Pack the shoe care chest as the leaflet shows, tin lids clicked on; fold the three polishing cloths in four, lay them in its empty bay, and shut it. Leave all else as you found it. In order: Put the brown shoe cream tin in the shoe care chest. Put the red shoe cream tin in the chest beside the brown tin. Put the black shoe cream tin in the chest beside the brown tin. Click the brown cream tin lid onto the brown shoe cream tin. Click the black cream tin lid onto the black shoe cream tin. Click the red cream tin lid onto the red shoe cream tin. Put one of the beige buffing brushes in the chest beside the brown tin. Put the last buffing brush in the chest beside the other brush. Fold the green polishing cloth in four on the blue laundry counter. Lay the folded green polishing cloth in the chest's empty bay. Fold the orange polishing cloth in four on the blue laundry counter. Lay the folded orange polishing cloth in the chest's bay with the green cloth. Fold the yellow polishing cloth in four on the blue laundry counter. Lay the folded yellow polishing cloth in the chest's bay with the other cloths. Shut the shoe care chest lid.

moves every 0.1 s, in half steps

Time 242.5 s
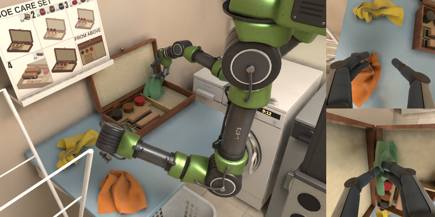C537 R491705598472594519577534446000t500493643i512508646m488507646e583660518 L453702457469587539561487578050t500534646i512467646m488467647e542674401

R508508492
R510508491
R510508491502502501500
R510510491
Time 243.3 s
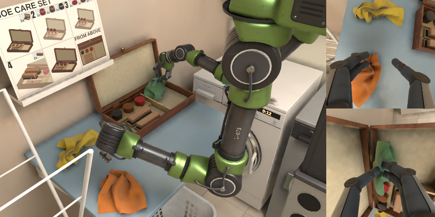C537 R494709596471594520576535446000t500493643i512508646m488507646e586662515 L453702457469587539561487578050t500534646i512467646m488467647e542674401

R512508489
R512508491500500502500
R510508491
R510508491
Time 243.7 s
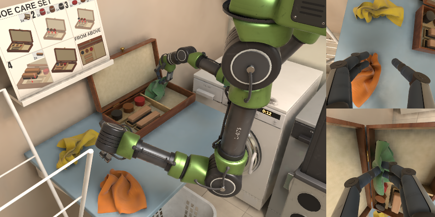C537 R495710594471593521576536446000t500493643i512508646m488507646e588663513 L453702457469587539561487578050t500534646i512467646m488467647e542674401

R510508491
R510508491
R510508491500500502500
R510508491
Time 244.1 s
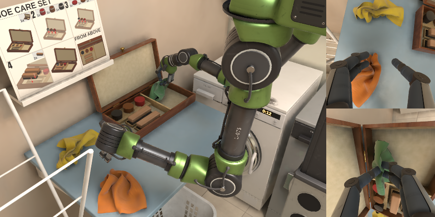C537 R497712593471593521576536446000t500493643i512508646m488507646e589664512 L453702457469587539561487578050t500534646i512467646m488467647e542674401

R512508491
R512506491
R512506491502500501500
R510506491
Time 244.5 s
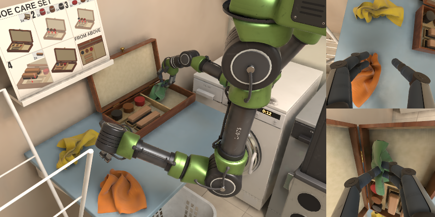C537 R498713592470593521576537446000t500493643i512508646m488507646e591665510 L453702457469587539561487578050t500534646i512467646m488467647e542674401

R510508491
R510508489
R512508489
R512506489500500502500
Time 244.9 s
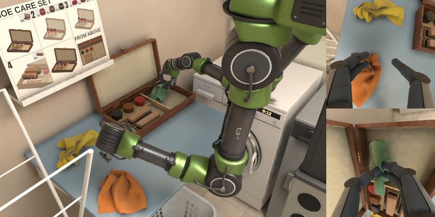C537 R500715590469593522576537446000t500493643i512508646m488507646e592666509 L453702457469587539561487578050t500534646i512467646m488467647e542674401

R510506491
R510506491
R510508491500500502500
R512508491
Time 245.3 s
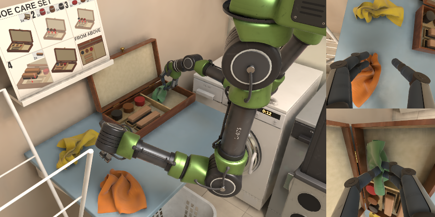C537 R501716589468592522575538447000t500493643i512508646m488507646e594667507 L453702457469587539561487578050t500534646i512467646m488467647e542674401

R512506491502500501500
R512506491
R512506491502500501500
R510508489
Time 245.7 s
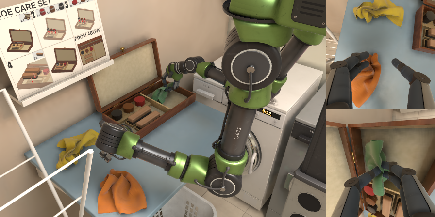C537 R503717587468592523575539447000t500493643i512508646m488507646e596668505 L453702457469587539561487578050t500534646i512467646m488467647e542674401

R510506491500500502500
R510506491
R512506491500500502500
R512508489
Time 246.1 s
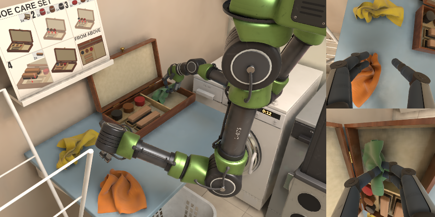C537 R505719586467592523575540447000t500493643i512508646m488507646e598669504 L453702457469587539561487578050t500534646i512467646m488467647e542674401

R512508489500500502500
R510506489
R510506491502500501500
R512506491
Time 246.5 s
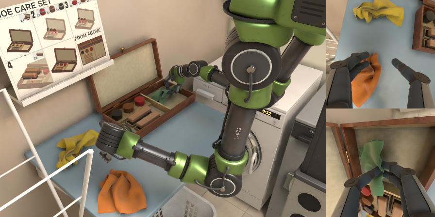C537 R506720585466591524574541447000t500493643i512508646m488507646e600670502 L453702457469587539561487578050t500534646i512467646m488467647e542674401

R512508491502500501500
R512506491
R512506491500500502500
R512504489500500502500
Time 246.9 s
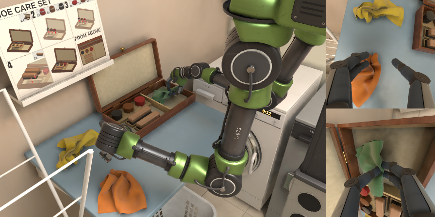C537 R508721583466591524574542448000t500493643i512508646m488507646e601671500 L453702457469587539561487578050t500534646i512467646m488467647e542674401

R512506489
R512506489500500502500
R512504491
R512504491502500501500
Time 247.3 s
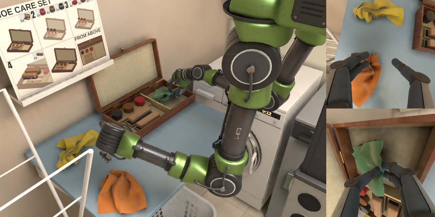C537 R510722582465590524574543448000t500493643i512508646m488507646e603671499 L453702457469587539561487578050t500534646i512467646m488467647e542674401

R512504491
R512506489500500502500
R512506489500500502500
R512506489
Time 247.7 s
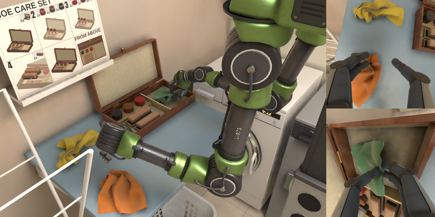C537 R511724580464590525573544448000t500493643i512508646m488507646e605672497 L453702457469587539561487578050t500534646i512467646m488467647e542674401

R512504489502500501500
R510504491
R510504491
R507502494500500502500
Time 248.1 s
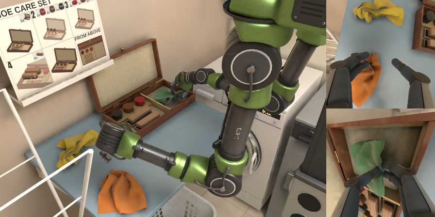C537 R513725579464590526573545449000t500493643i512508646m488507646e607672495 L453702457469587539561487578050t500534646i512467646m488467647e542674401

hold
R503500497
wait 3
Rt500507497i500493497m500493497
Rt500498500i500502499m500502499
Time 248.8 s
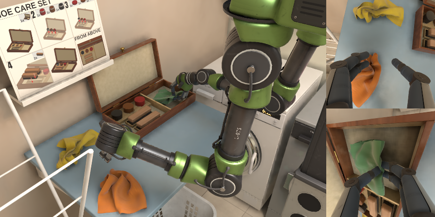C537 R513725579463589526573545448000t500493643i512508646m488507646e608672494 L453702457469587539561487578050t500534646i512467646m488467647e542674401

Rt500485502i500514501m500515501
Rt500479502i500519501m500521501
Rt500480502i500518501m500519501
Rt500489500m500511500
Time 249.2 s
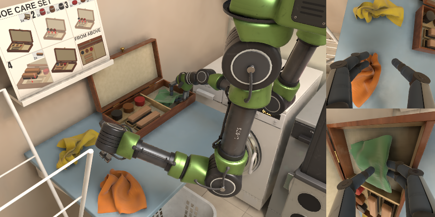C537 R513725579463589526573545448030t500475646i512524647m488521647e607672495 L453702457469587539561487578050t500534646i512467646m488467647e542674401

Rt500496500i500505500m500509500
Rm500509500
Ri500503500m500509500
R505500497m500510500
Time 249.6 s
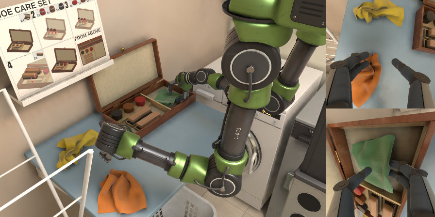C537 R513724579463589526573545448037t500471645i512528647m488524646e607672495 L453702457469587539561487578050t500534646i512467646m488467647e542674401

hold
R505498495m500510501
Ri500499500m500510501
R507498494
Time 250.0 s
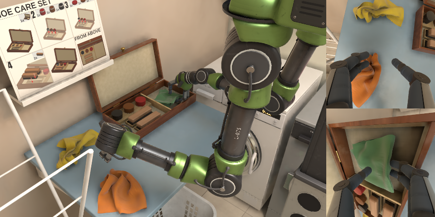C537 R513724579463589526573545448040t500471645i512529647m488527646e607672495 L453702457469587539561487578050t500534646i512467646m488467647e542674401

Rm500509501
hold
R505498497
R505498497
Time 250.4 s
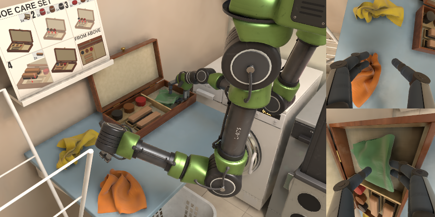C537 R513724579463589526573545448040t500471645i512528647m488529647e608672494 L453702457469587539561487578050t500534646i512467646m488467647e542674401

R505496497
R505494495m500506500
R507490494
R508482492m500504500
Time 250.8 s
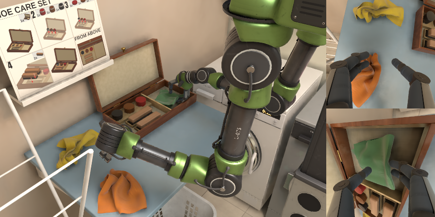C537 R513723578463589526573545448042t500471645i512528647m488532647e608673494 L453702457469587539561487578050t500534646i512467646m488467647e542674401

R510476491
R510470491m500501500
R509466494500498498500m500499500
R505460497497496497500m500496500
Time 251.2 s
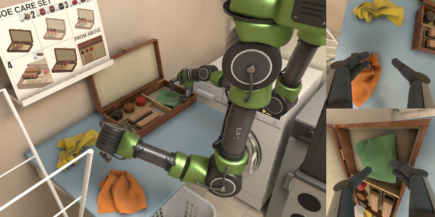C537 R515719577463589526573545449042t500471645i512528647m488533647e609673493 L453702457469587539561487578050t500534646i512467646m488467647e542674401

R502456500494492491500m500495500
R495450505492486485500
R492446508490482482500
R492446508489482480500
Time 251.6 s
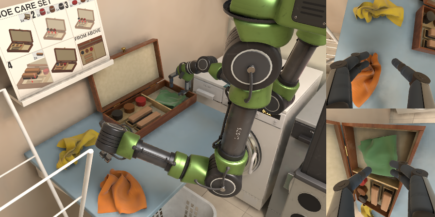C537 R514711577468593520579538452040t500471645i512528647m488529647e606672496 L453702457469587539561487578050t500534646i512467646m488467647e542674401

R492450508490484482500
R495458505490486484500
R497470503493490489500
hold
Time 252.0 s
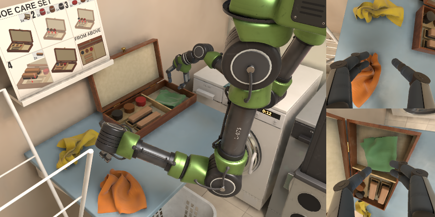C537 R513704579476596512586527457040t500471645i512528647m488529647e601670502 L453702457469587539561487578050t500534646i512467646m488467647e542674401

hold
R502498500
hold
hold
R513502493501494496500t500501500m500499500 L501500498500498498500t500495500i500505500m500505500
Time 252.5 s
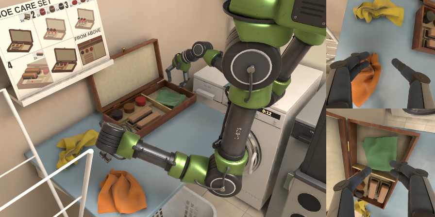C537 R513703579476597512587526458040t500471645i512528647m488529647e600670503 L453702457469587539561487578050t500534646i512467646m488467647e542674401

R524506488504486493500t500505499i500497499m500496499 L501500496499492496500
R539514481508476490500t500502500i500497500m500497500 L498502492501484494500t500495500m500505500
R548520476512468489500t500504499i500497499m500496499 L499502488500478490500t500499500i500501500m500501500
R551520473514462489500t500500501i500499500m500499500 L499504486499470486500t500492498i500506499m500506499
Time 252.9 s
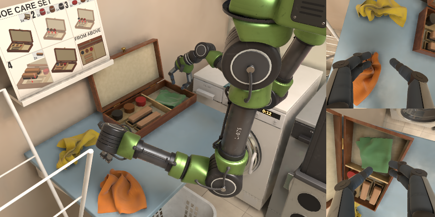C537 R518705576480597513592523469034t500474645i512526646m488526646e603671501 L452703456469588537555485582041t500529646i512471646m488472647e542674401

R551520473514458489500 L498504484498464482500t500498500i500503500m500502500
R545518475514458490500i500500501 L496506482497460480500t500491498i500507499m500507499
R541516474513458493500t500499500 L494506483499460480500t500502501i500500501m500500501
R539514474515458494500 L493506481499460480500
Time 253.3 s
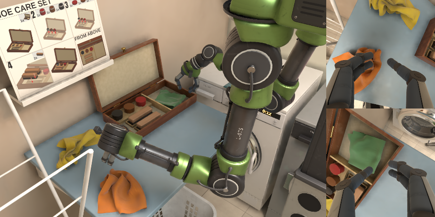C537 R526709572482597516598519494034t500474646i512525647m488525646e608672496 L452704453472592529534481592030t500523644i512476646m488476646e543674401

R535510473516458496500 L496506482500462482500
R532508472516458498500 L496506482498460482500i500499500m500499500
R528504471515460501500 L495506481498460482500
R524502472515460503500 L496506482498460482500
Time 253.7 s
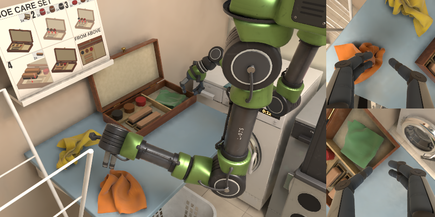C537 R531710568479596521597517519035t500473646i512525647m488525646e612673492 L451705450477595523510479597036t500527646i512474647m488474647e544674401

R522500470516460506500 L496506482498462482500
R518498471518460508500 L496506482497462480500
R515496470519460510500 L493506481499460480500
R513492468519460510500 L493506481499460480500
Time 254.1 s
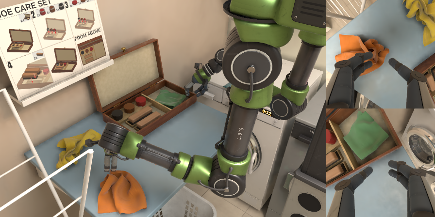C537 R534710563470592524589518543035t500473646i512525647m488525646e616674487 L450706447483597517486481597036t500527646i512474647m488474647e544674401

R511488467517462512500 L493508481497460480500
R510486465518462514500 L496506482498464482500
R508482465518464516500 L496504484498468484500
R506482464519464518500 L497502488500476490500
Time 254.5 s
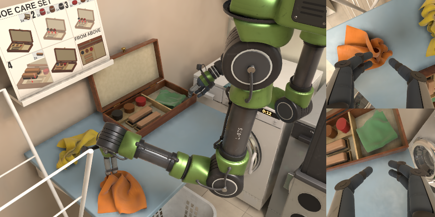C537 R535708558457587526576518563035t500473646i512525647m488525646e619674483 L449708444491599513463484592036t500527646i512474647m488474647e542674401

R506478464519464520500 L498502492498482492500
R503476462519466520500 L501502494499490496500
R503474462522466522500 L501500498
R503470460522468522500
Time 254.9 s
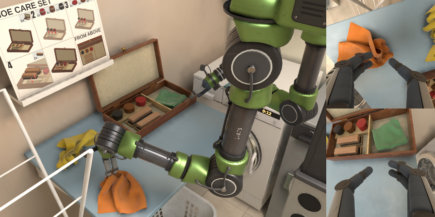C537 R535704552443578525559518579035t500473646i512525647m488525646e622674478 L448708443494599512455486588036t500527646i512474647m488474647e542674401

R503468460520468524500
R502466458521470526500
R502464458521470526500
R504462458521472528500
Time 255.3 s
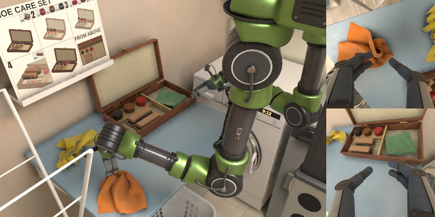C537 R535699545428566523542515590035t500473646i512525647m488525646e624673473 L448708443494599512455486588036t500527646i512474647m488474647e542674401

R504458458521472528500
R506456457521474530500
R506454455521474530500
R508452455522476532500
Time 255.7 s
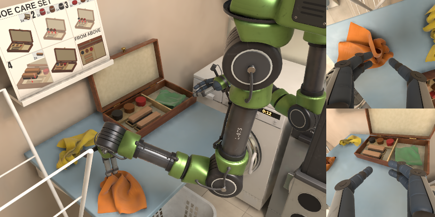C537 R536691538415550518525509596035t500473646i512525647m488525646e626672468 L448708443494599512455486588036t500527646i512474647m488474647e542674401

R508452457520478532500
R510458463517480527500
R508466471513486521500
R506478480509490512500
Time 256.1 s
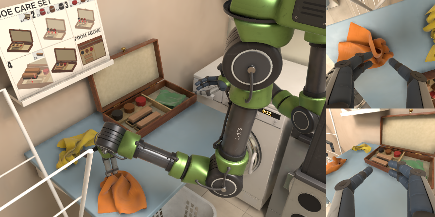C537 R536684531407534512513501599035t500473646i512525647m488525646e627671465 L448708443494599512455486588036t500527646i512474647m488474647e542674401

hold
hold
R502500500500500502500
R502500500
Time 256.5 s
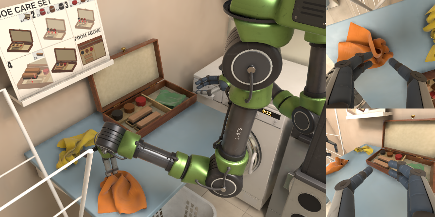C537 R537682530406531510511500599035t500473646i512525647m488525646e628671464 L448708443494599512455486588036t500527646i512474647m488474647e542674401

hold
hold
hold
L501504498
L501512498
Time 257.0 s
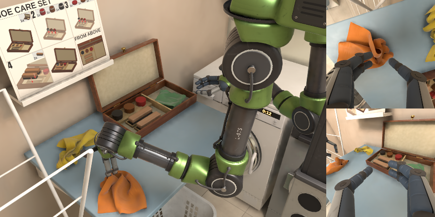C537 R537682530405531510511500599035t500473646i512525647m488525646e628671464 L448708443493599512455486588036t500527646i512474647m488474647e542674401

L501522498
L501530498
L501538498
L501542496
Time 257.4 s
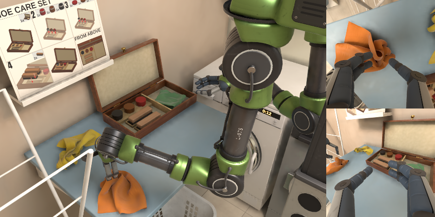C537 R537682530405531510511500599035t500473646i512525647m488525646e628671464 L448714443494599512455486588036t500527646i512474647m488474647e543674401

L501544496
L501540496
L501532498
L501522498
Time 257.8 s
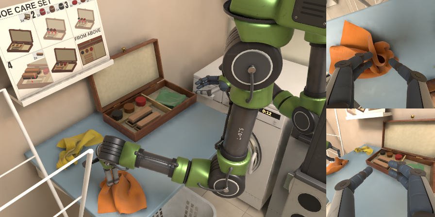C537 R537682530405531510511500599035t500473646i512525647m488525646e628671464 L448720443494599512455486588036t500527646i512474647m488474647e544674401

L501512498
hold
hold
hold
Lt500495500i500504500m500505500
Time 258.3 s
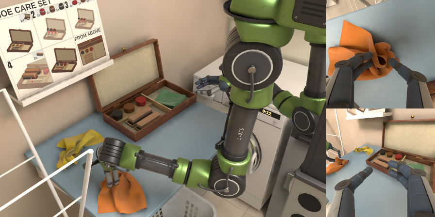C537 R537682530405531510511500599035t500473646i512525647m488525646e628671464 L448722442494599512455486588036t500527646i512474647m488474647e544674401

Li500505500
Lt500495500i500505500m500505500
Lt500495500i500505500m500505500
Lt500495500i500505500m500505500
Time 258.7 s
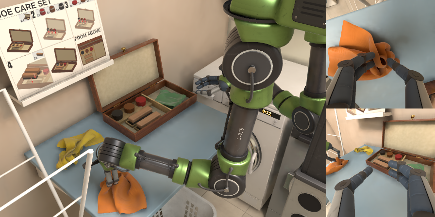C537 R537682530405531510511500599035t500473646i512525647m488525646e628671464 L448722442493599512455486588023t500521646i512480647m488480647e544674401

Lt500495500i500505500m500505500
Lt500495500i500505500m500505500
Lt500495500i500505500m500505500
Lt500495500i500505500m500505500
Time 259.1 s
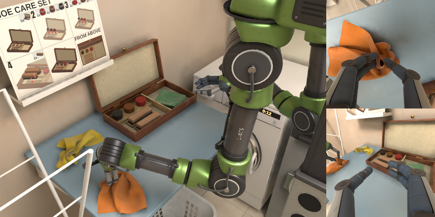C537 R537682530405531510511500599035t500473646i512525647m488525646e628671464 L448722442494599512455486588012t500515646i512486647m488486647e544674401

Lt500495500i500505500m500506500
Lt500495500i500505500m500506500
Lt500495500i500505500m500506500
Lt500495500i500505500m500506500
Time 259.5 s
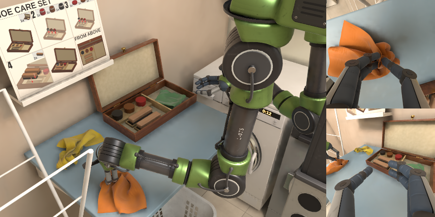C537 R537682530405531510511500599035t500473646i512525647m488525646e628671464 L448722442493599512455486588001t500509646i512491647m488492647e544674401

Lt500494500i500506500m500506500
Lt500494500i500506500m500506500
Lt500493499i500506499m500506499
Lt500493497i500505498m500507497
Lt500482490i500514493m500516492
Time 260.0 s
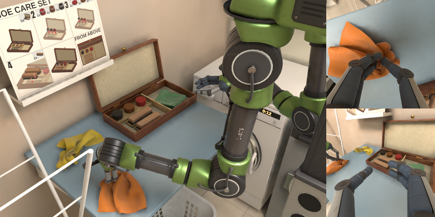C537 R537682530405531510511500599035t500473646i512525647m488525646e628671464 L448722442494599512455486588000t500507647i512494648m488494649e544674401

Lt500473484i500521489m500523488
Lt500471482i500523488m500525486
Li500521488
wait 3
L502494501
L504488501
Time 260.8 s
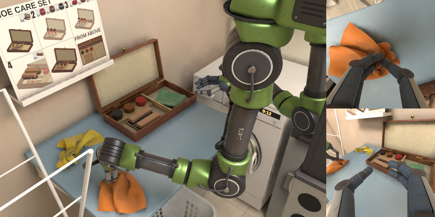C537 R537682530405531510511500599035t500473646i512525647m488525646e628671464 L448722442494599512455486588000t500506646i512496647m488494648e544674401

L505476505500502500500
L508466506500504500500
L509452510
L511440514502506501500
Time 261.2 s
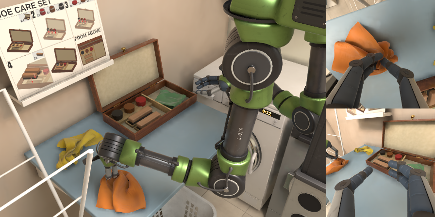C537 R537682530405531510511500599035t500473646i512525647m488525646e628671464 L449718443494599512456486589000t500506646i512496647m488494648e544674401

L514428517502506501500
L517420519502508501500
L517418519
L517420519502508501500
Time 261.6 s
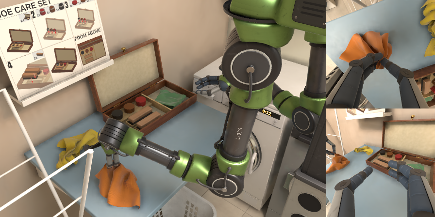C537 R537682530405531510511500599035t500473646i512525647m488525646e628671464 L451704447493599514460485590000t500506646i512496647m488494648e543674401

L517420519
L517418521502508501500
L517414521502508500500
L520414522502508501500
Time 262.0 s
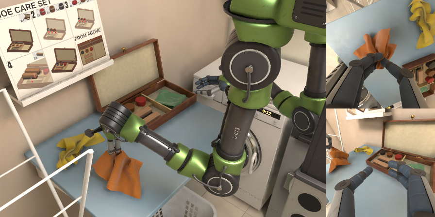C537 R537682530405531510511500599035t500473646i512525647m488525646e628671464 L454691450493599515464484592000t500506646i512496647m488494648e540673402

L523420525502508501500
L526428531502508501500
L530434540502508501500
L536438549502508501500
